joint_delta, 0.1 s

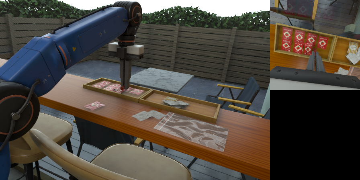R joints -39 22 49 0 107 -8, 822 375 45, 3 3 -100, 73 -68 0, 5. Camera 616 -349 304, 31 89 -34, 95 -31 6

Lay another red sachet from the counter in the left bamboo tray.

R506502515498478514501
